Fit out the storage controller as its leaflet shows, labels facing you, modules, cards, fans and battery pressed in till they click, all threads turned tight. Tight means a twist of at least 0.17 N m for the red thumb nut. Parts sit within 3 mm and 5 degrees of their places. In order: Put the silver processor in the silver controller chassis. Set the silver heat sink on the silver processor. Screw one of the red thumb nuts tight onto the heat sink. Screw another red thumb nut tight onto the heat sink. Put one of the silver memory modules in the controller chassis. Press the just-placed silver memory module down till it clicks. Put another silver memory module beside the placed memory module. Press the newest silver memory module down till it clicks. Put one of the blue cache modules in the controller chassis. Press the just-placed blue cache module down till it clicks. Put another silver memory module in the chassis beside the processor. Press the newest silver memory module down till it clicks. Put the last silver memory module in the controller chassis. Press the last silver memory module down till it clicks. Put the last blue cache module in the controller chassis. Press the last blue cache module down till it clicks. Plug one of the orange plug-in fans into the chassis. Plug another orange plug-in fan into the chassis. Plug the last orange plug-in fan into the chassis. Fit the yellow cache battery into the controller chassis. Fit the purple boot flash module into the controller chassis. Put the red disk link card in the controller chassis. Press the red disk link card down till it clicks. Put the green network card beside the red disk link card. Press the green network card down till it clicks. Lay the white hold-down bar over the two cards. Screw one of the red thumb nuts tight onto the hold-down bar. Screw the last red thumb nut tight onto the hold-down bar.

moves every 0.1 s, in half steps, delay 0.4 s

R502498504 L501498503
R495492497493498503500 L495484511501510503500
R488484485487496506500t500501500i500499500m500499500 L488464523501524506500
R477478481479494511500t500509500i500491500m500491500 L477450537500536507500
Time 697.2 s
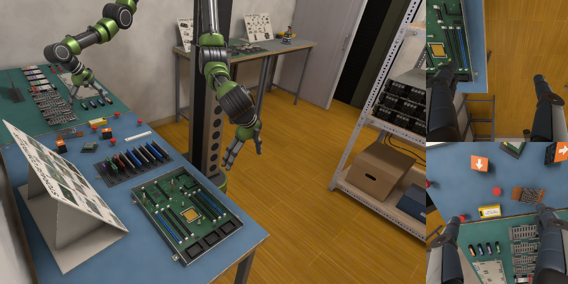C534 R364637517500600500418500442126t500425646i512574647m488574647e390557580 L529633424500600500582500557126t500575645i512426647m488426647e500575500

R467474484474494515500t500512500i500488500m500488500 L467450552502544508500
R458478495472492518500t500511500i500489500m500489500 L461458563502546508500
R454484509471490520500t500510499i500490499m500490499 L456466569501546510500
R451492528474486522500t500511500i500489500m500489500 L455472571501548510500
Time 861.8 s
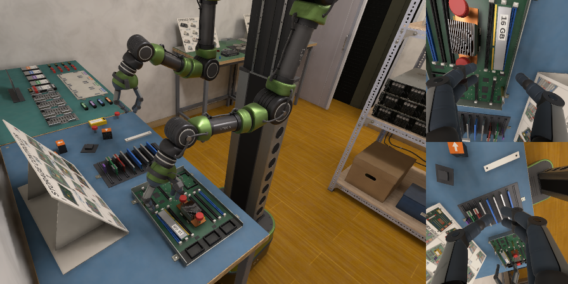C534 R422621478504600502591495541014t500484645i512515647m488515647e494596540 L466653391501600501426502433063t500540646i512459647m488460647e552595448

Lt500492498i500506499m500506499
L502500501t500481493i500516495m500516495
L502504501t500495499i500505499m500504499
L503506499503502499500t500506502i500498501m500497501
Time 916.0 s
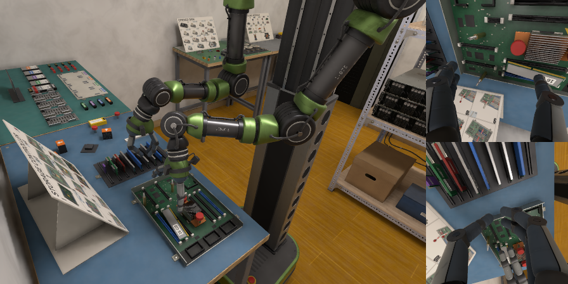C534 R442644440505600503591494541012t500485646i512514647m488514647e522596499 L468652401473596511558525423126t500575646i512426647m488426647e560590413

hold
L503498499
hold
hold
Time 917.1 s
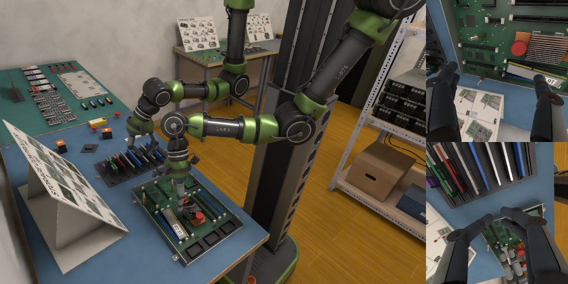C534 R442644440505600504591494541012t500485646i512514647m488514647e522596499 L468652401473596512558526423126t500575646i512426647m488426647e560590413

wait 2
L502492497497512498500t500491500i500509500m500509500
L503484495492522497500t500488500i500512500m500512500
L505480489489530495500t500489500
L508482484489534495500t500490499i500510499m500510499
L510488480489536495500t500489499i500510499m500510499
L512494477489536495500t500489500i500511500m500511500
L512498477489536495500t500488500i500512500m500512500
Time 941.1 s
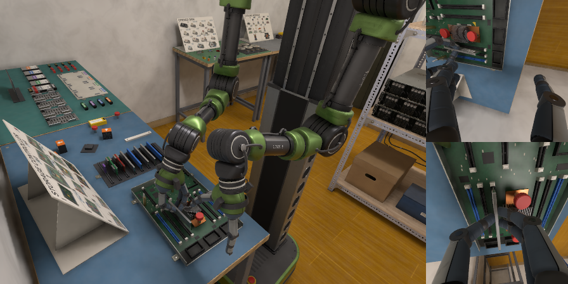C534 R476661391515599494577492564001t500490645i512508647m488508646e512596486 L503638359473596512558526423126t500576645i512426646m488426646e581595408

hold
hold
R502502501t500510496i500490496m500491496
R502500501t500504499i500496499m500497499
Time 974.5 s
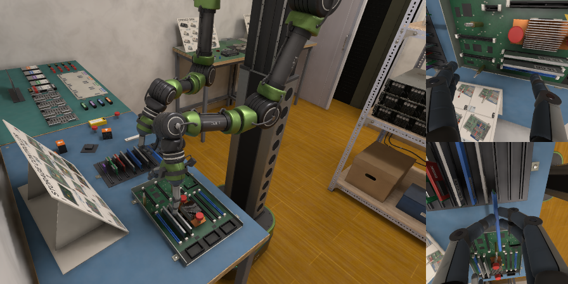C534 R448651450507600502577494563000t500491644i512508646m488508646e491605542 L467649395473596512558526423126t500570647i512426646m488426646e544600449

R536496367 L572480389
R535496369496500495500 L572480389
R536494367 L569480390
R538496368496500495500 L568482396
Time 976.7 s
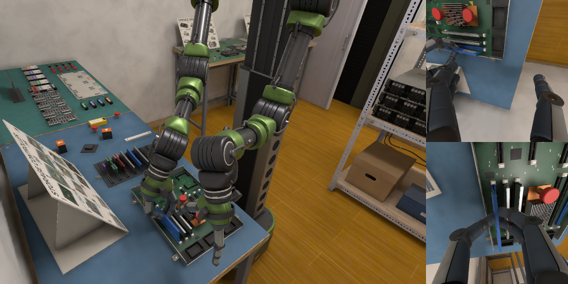C534 R467660383514599497577491563000t500491644i512508646m488508646e484580480 L495638351473596512558526423126t500575646i512426646m488426646e546595430

hold
R498498503504498490500
R498498503507496485500
R496500502507498485500
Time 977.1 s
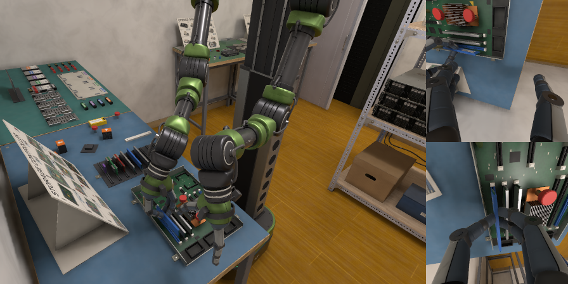C534 R467659384514599497577491563000t500491644i512508646m488508646e484581481 L495638351473596512558526423126t500575646i512426646m488426646e546595430

R496502502
R498508503
R500514504
R502516504 L500498504
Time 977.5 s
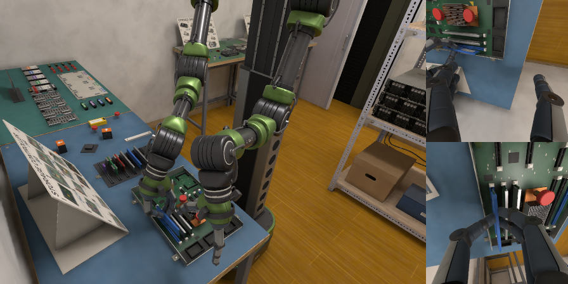C534 R467660384519598499576486564000t500491644i512508646m488508646e483580480 L495638351473596512558526423126t500575646i512426646m488426646e546595430

R502516504
R502516504
R501514503
R502512504
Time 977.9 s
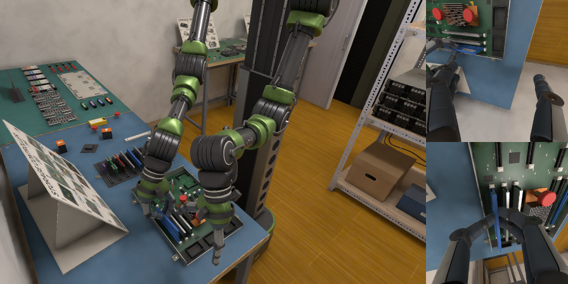C534 R466661384521598501575483564000t500491644i512508646m488508646e481577477 L495638351473596512558526423126t500575646i512426646m488426646e546595430

R502512504t500523487m500477487
hold
hold
hold
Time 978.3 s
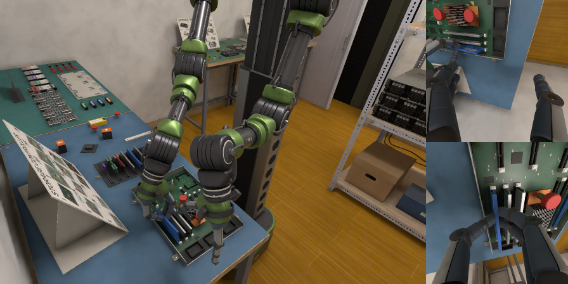C534 R466663385521598500575483564000t500491644i512508645m488508646e481576476 L494638352473596512558526423126t500575646i512426646m488426646e546595430

hold
R504508505503500502500
R504506505505500503500t500518491i500484493m500482491
R504504505505500503500t500506498i500494498m500494498
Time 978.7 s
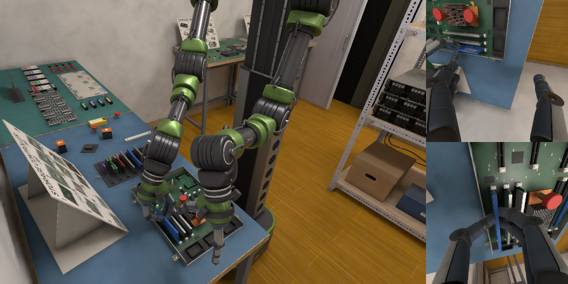C534 R466663384521598500575483564000t500491644i512508645m488508646e481575475 L494638352473596512558526423126t500575646i512426646m488426646e546595430

R504502505t500499500i500501500m500501500
R502500504t500498500i500502500m500502500
R502498504t500498500i500502500m500502500
R502496504
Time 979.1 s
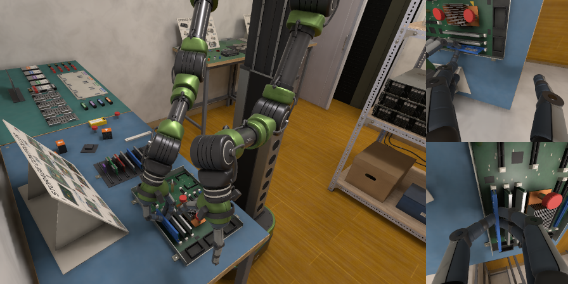C534 R466664384520598502575483564000t500491644i512508645m488508646e481574474 L494638352473596512558526423126t500575646i512426646m488426646e546595430

R502494504
Ri500502500
R500492504t500500499 L501498503
hold
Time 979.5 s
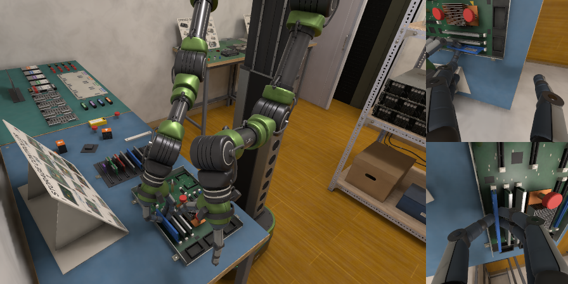C534 R466664384520598503575483563005t500488644i512509645m488510646e481573474 L494638351473596512558526423126t500575646i512426646m488426646e546595430

R500494504
hold
hold
Ri500499500
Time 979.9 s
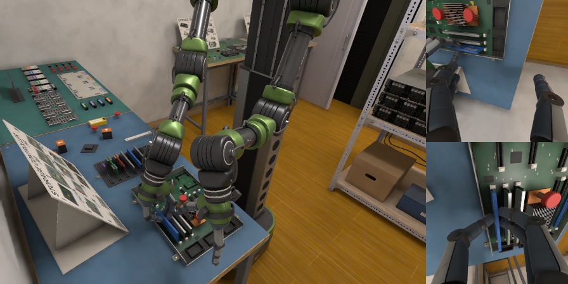C534 R466663384520598503575483563006t500488644i512511645m488510646e481574474 L494638351473596512558526423126t500575646i512426646m488426646e546595430

hold
R500484504
R498458506
R491440525501500503500i500501500m500501499 L486504522
R477434559500500504500t500499501i500503501m500503500 L461514554
R465446594501500506500t500497502m500504501 L438524584
R453462619501500506500i500503501 L422530605
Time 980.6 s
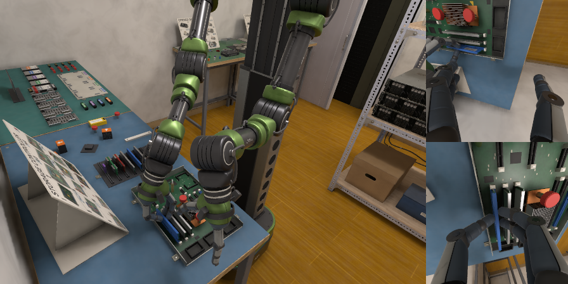C534 R466662384520598503575483563006t500488643i512511645m488511646e481575475 L494638351473596512558526423126t500575646i512426646m488426646e546595430

R448478631501500506500 L414532614
R446488634501500506500t500498500 L413534615
R446492634501500506500t500499500i500501500m500501500 L413536615
R446494634501498506500 L413536615
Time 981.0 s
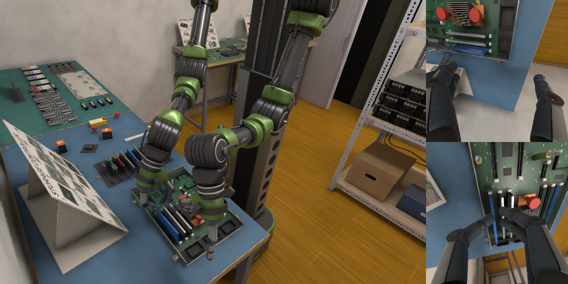C534 R463653390518598503576485563009t500487644i512512646m488512646e482585486 L490640357473596512558526423126t500575646i512426646m488426646e546596433

R446494634500500507500 L415536612
R446494634500500507500 L421534606
R446494634502500508500 L438526584
R445494633 L463514552
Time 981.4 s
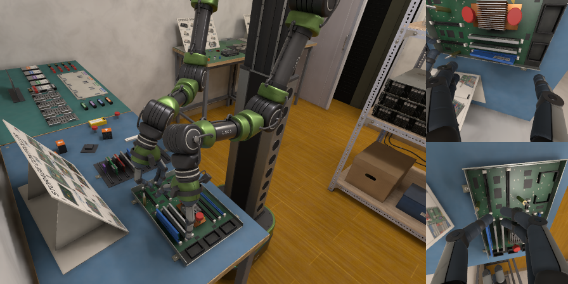C534 R454650411514599503576487563013t500484645i512514646m488514647e482596505 L475645375473596512558526423126t500575646i512426646m488426646e543598441

R446494631503500507500
R447494630501500506500
R450500629502500508500 L501500503
R452512626
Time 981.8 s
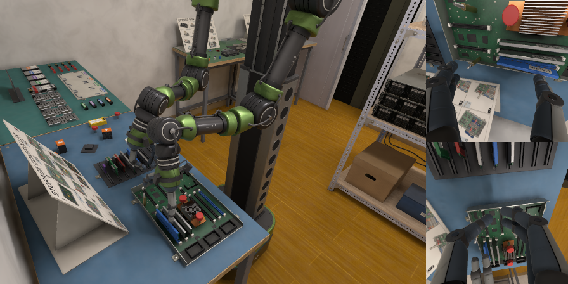C534 R445650432511599502577490563014t500484645i512514646m488515647e484602522 L462651392473596512558526423126t500575646i512426646m488426646e539598446

R460532605501500506500
R472550570501500506500
R485552538
R495536516501500503500
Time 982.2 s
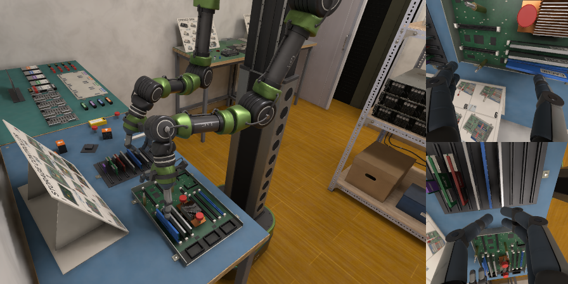C534 R436649453508600503577492563014t500484645i512514646m488515647e488605537 L460652394473596512558526423126t500575646i512426646m488426646e539598446

hold
hold
hold
hold
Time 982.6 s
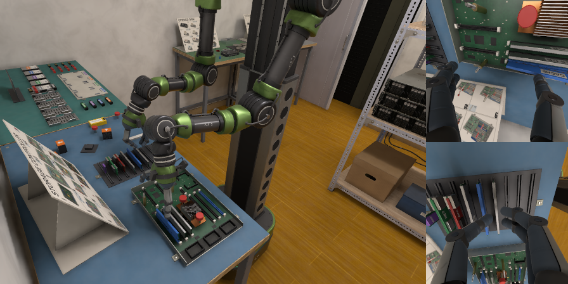C534 R430655466505600503577494563014t500484645i512514646m488515647e493605544 L460652395473596512558526423126t500575646i512426646m488426646e539598446

hold
hold
R503500499
R504500498 L503500499
hold
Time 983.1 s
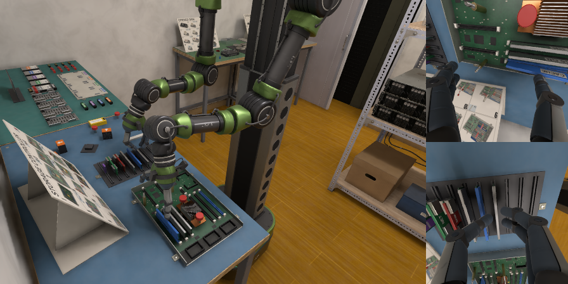C534 R429658467504600503577494563014t500484645i512514646m488515647e493605545 L460652395473596512558526423126t500575646i512426646m488426646e539598446

hold
hold
R502508501 L503510499
R502516501 L503522499
R502524501 L503528499
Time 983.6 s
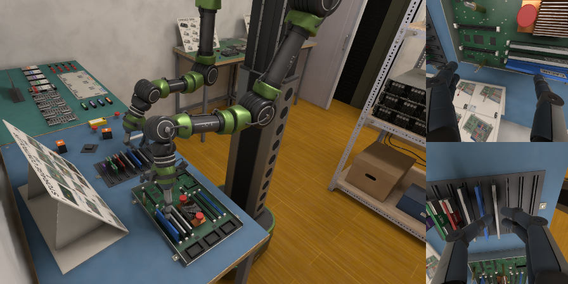C534 R430658467504600504577494563014t500484645i512514646m488515647e493605545 L460652394473596512558526423126t500575646i512426646m488426646e539598446

R503526502 L503528502
R502522501 L505528503
R502518501t500503501i500497501m500496500 L505534503
R501512498t500504501i500496501m500495500 L505536503
R501508498t500504500i500496500m500495500 L505536503
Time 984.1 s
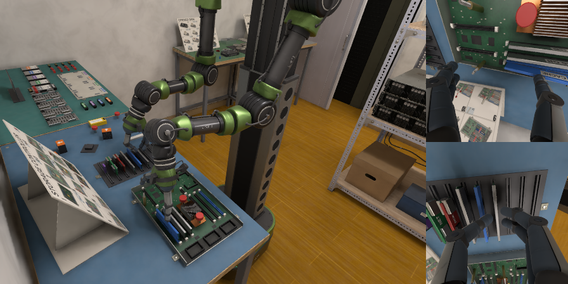C534 R430660467504600504577494563014t500484645i512514646m488515647e493605545 L460655394473596512558526423126t500575646i512426646m488426646e539597446

Rt500506500i500494500m500495500 Lt500497501
Rt500506500i500494500m500495500 L506530502
Rt500501500m500494500 Lt500496502
Rt500504498i500497498m500497498 Lt500495502
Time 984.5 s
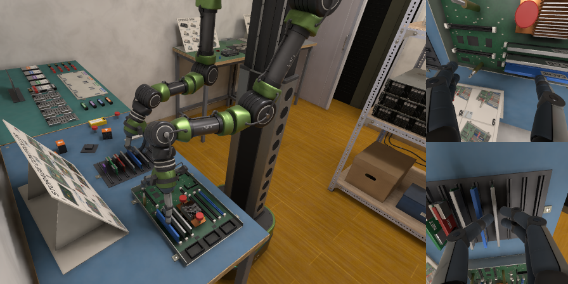C534 R430663467504600503577494563010t500486646i512513647m488513647e493605545 L460657394474596509558523422126t500577645i512426646m488426646e538597446

Rt500510495i500493496m500493496 L507526500
Rt500517491i500490494m500490494 Lt500495502
Ri500489494m500489494 Lt500495503
Rt500516492i500488495m500488495 Lt500494503
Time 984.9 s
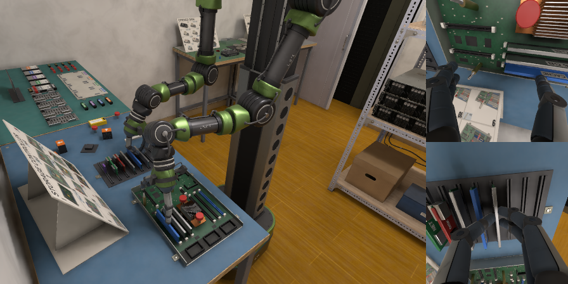C534 R430663467504600503577495563003t500489647i512509648m488509648e493605545 L460658395476597507559520422126t500578644i512426646m488426646e538597447

R502500494
hold
Lt500494503
Lt500494503
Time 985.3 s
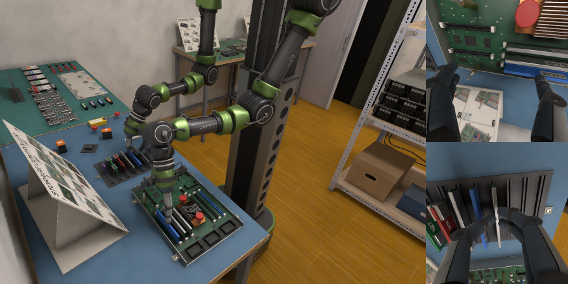C534 R430664467504600503577495563001t500491645i512509646m488509646e493605545 L460658394476597506559520422126t500577644i512426646m488426646e538597447

hold
Lt500493502
hold
R500486496 L506520502
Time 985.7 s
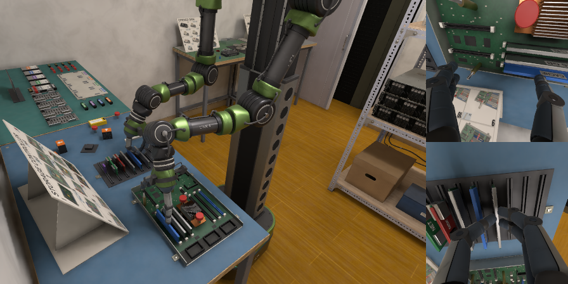C534 R430664467504600503577495563001t500491645i512509647m488509646e493605545 L460658394476597506559519422126t500576645i512426646m488426646e538597447

R502462497 L507506500t500493503
R519440488 L507498500
R550428477498500499500 L504496500t500493503
R585434463497500498500 L503494502
R613454453495500497500 L502490504
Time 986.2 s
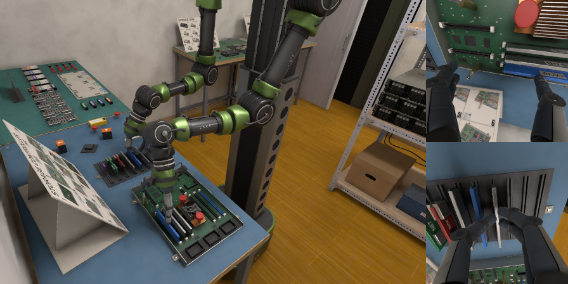C534 R430664467504600503577495563001t500491645i512509647m488509646e493605545 L460658394476597506559519422126t500576645i512426646m488426646e538597447

R628472443 L508470503t500495502
R632486437495500497500 L518440497
R629492427495500497500 L542426486t500503499
R626496421495500497500 L571432474t500505498
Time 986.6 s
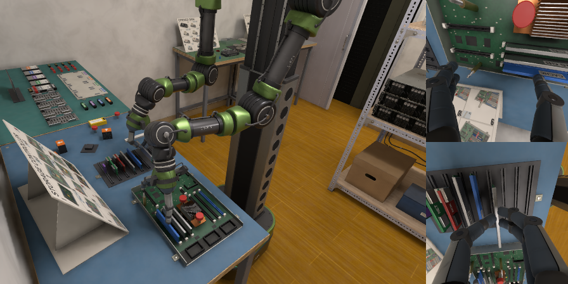C534 R436654463504600503577495563001t500491645i512509647m488509646e493605546 L461657394475596509559523422126t500574646i512426646m488426646e539598446

R620496410495500497500 L599452463t500505498
R613496403495500497500 L614468458
R603496392495500497500t500514493i500487494m500487494 L620478455t500502499
R594496384496500495500 L622482456
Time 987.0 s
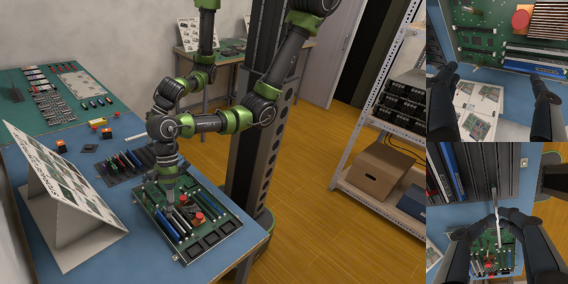C534 R456650454506600500577495564001t500491645i512509647m488509646e493605547 L463650393473596512558526423126t500569648i512426646m488426646e541598447

R584496378496500495500 L620484455
R574494374495500497500 L620484455
R565500371495500497500 L620484455
R558510371495500497500 L622482456
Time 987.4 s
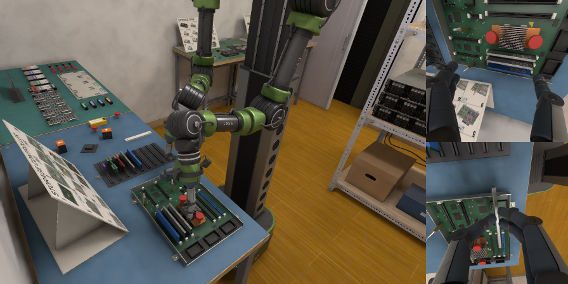C534 R475650439507600498577496564001t500491645i512509647m488509646e491605537 L479643387473595512558526423126t500574646i512426646m488426646e550601448

R548530391495500497500 L618484459
R531550428 L613484460
R516552463 L590488469
R506536487 L556490483
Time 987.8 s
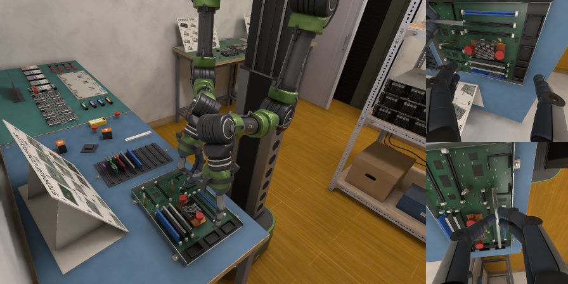C534 R488650418509600496577496564000t500491645i512508646m488508646e493601518 L499641380473595512558526423126t500575645i512426646m488426646e558603451

hold
hold
hold
hold
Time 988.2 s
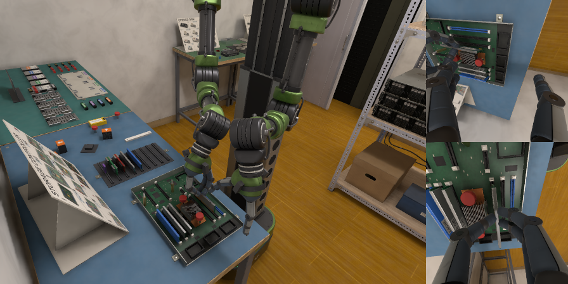C534 R494656404510599495577496564000t500491645i512508646m488508646e495596504 L517638373473595512558527423126t500575645i512426646m488426646e563604453

R501500503
hold
R500500507
R499498509
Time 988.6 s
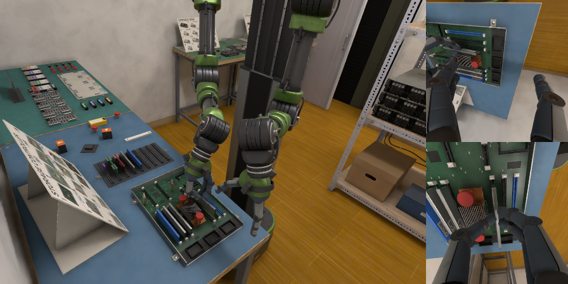C534 R495658403510599494577496564000t500491645i512508646m488508646e495596504 L520638372473596512558526423126t500575645i512426646m488426646e563604453

hold
hold
hold
R501500503
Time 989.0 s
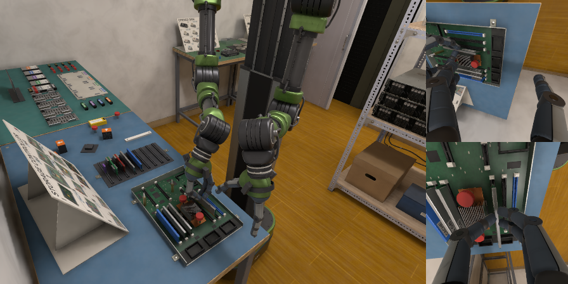C534 R495659403510599494577496564000t500491645i512508646m488508646e495596504 L520638372473596512558526423126t500575645i512426646m488426646e563604453

R498502503500498496500
R495504504503498492500
R494510506
R495514504
R498516503499500497500
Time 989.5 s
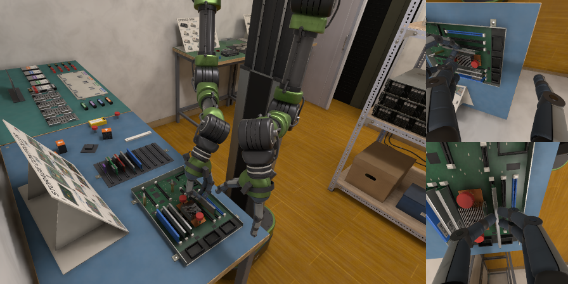C534 R495659404510599494577496564000t500491645i512508646m488508646e495597504 L520638372473596512558526423126t500575645i512426646m488426646e563604453

R501516503
R501512503
R501510503
hold
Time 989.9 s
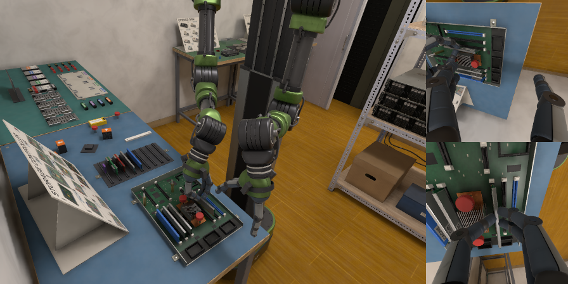C534 R494660404514599496576493564000t500491645i512508646m488508646e494596504 L520638372473596512558526423126t500575645i512426646m488426646e563604453

hold
hold
R502508501t500517493i500485493m500485494
Rt500522488i500480490m500481491
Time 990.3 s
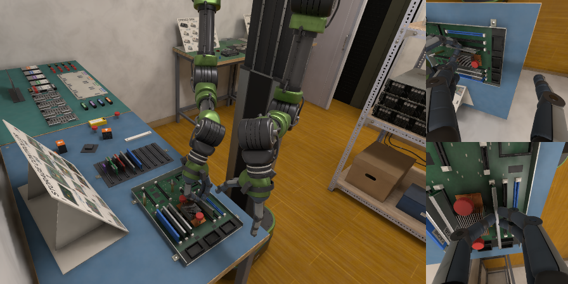C534 R494662404514599495576492564000t500491645i512508646m488508646e494596504 L520638372473596512558526423126t500575645i512426646m488426646e563604453

R502512501503500502500t500523487m500480490
R502514501505500503500i500479489
Rt500522488 L502500501
R503512502
